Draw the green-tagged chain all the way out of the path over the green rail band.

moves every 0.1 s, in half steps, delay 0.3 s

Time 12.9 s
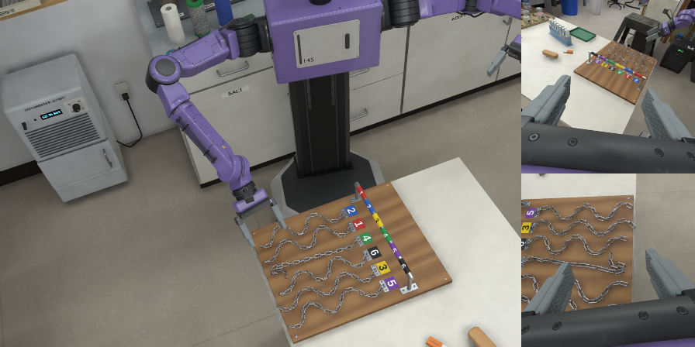C551 R460860475536570438414500449094e395782568 L632806552433535435431501572094e635814660

done
